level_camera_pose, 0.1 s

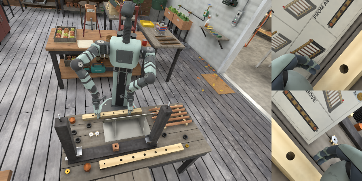R -182 1115 830, -6 97 22, 25 23 -94, 61, tips 13 3 105, 20 76 105, 5 76 105, -8 34 55. L 92 1116 897, -5 98 21, -24 -22 94, 60, tips 13 -3 105, 20 -76 106, 5 -76 105, -8 -34 55. Base. Camera 1814, 10 68 73, 99 -15 0
R455779457494597522525523406061t500500500i500500500m500500500r500500500 L523779474495598521476478594060t500500500i500500500m500500500r500500500 B500500500

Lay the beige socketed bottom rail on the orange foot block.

R455782457494597522526523406061 L523782475495598521475478594060
